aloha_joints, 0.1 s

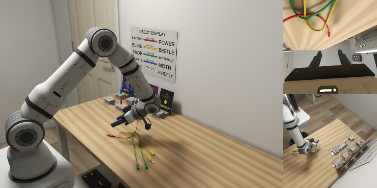R joints 16 42 107 40 79 23, 479 30 915, -35 76 -54, -90 -43 -1, 56. Torso joints 492. Base. Camera -136 -766 1465, 65 66 -37, 71 -71 -1
[0.274, 0.730, 1.874, 0.705, 1.381, 0.398, 0.50, 0.492, 0.000, 0.000, 0.000]

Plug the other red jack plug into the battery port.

[0.271, 0.734, 1.877, 0.707, 1.375, 0.395, 0.50, 0.492, 0.000, 0.000, 0.000]
